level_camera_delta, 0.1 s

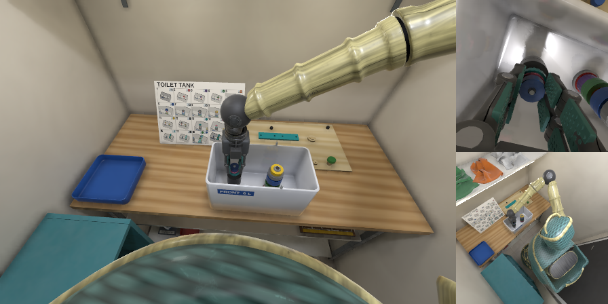R 23 530 400, 0 100 0, 100 0 -1, 29. Base. Camera 703, 0 75 66, 100 0 0

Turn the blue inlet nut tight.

R501499499500552499490 B500500500
